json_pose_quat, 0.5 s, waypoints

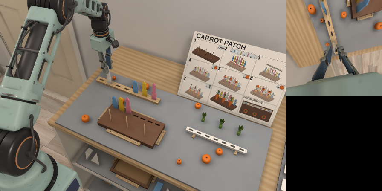R 622 163 125, -1 0 -100, -100 0 1, 22. Base. Camera -95 -427 912, 59 34 -73, 47 -88 -3
{"arm": {"position": [0.622, 0.163, 0.125], "rotation": [0.003, 0.707, -0.707, -0.003], "gripper": 0.022}, "base": [0.000, 0.000, 0.000]}

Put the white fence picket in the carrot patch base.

{"arm": {"rotation": [0.002, 0.707, -0.707, -0.002], "gripper": 0.000}}
